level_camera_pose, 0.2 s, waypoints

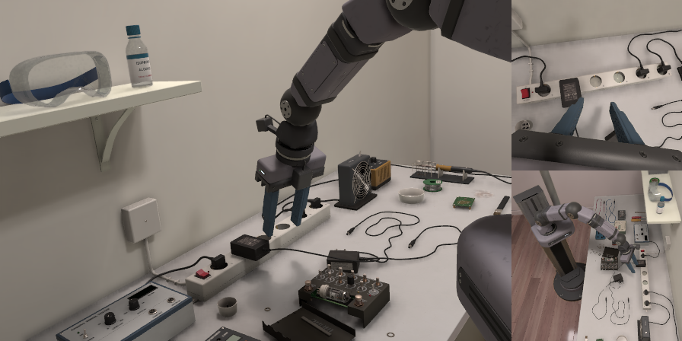R 16 385 915, -18 93 33, 85 -2 52, 59. Camera 1161, -3 28 96, 99 10 0
R504596479482593533585498552059

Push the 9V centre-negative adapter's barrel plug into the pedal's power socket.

R518597480495593536595494530055
